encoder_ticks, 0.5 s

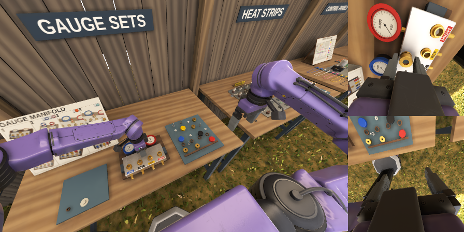R joints 84 107 123 130 -17 -140 80, 303 -416 274, 0 0 -100, 0 -100 0, 94. L joints 105 15 63 95 81 79 148, 466 7 69, 0 0 -100, -99 -12 0, 41. Torso joints 785. Base. Camera 124 -32 644, 64 -28 -72, -40 -92 0
3000,3271,3444,3526,1856,458,2958,94,3244,2219,2765,3129,2973,2942,3737,41,785,0,0,2048

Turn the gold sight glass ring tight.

2995,3269,3450,3526,1858,457,2961,94,3106,2268,2918,3131,2780,3097,4025,41,784,0,0,2048
